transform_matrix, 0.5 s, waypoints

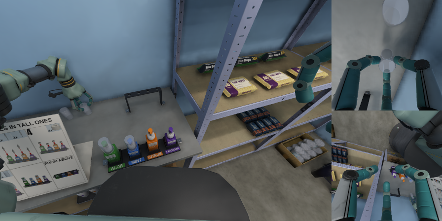R 228 -219 1315, 0 0 -100, -8 100 0, 45, tips 0 -31 147, 26 15 146, -26 15 146. L 581 476 911, 0 0 -100, 51 86 0, 33, tips 0 26 145, 21 -12 145, -20 -11 145. Base. Camera 103 4 1446, 65 2 -76, 4 -100 0
right matrix: -0.997 -0.082 0.004 0.228 -0.082 0.997 -0.004 -0.219 -0.004 -0.004 -1.000 1.315; gripper: 0.045; thumb: 0.000 -0.031 0.147; index: 0.026 0.015 0.146; middle: -0.026 0.015 0.146
left matrix: -0.862 0.508 -0.001 0.581 0.508 0.862 0.003 0.476 0.003 0.002 -1.000 0.911; gripper: 0.033; thumb: 0.000 0.026 0.145; index: 0.021 -0.012 0.145; middle: -0.020 -0.011 0.145
base: 0.000 0.000 0.000

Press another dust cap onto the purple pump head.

right matrix: -0.997 -0.082 0.004 0.228 -0.082 0.997 -0.003 -0.219 -0.004 -0.003 -1.000 1.315; index: 0.026 0.016 0.147; middle: -0.026 0.016 0.147
left matrix: -0.806 0.592 0.001 0.549 0.592 0.806 0.002 0.390 0.000 0.002 -1.000 0.969; gripper: 0.016; thumb: 0.000 0.000 0.131; index: -0.010 0.006 0.124; middle: 0.011 0.007 0.122
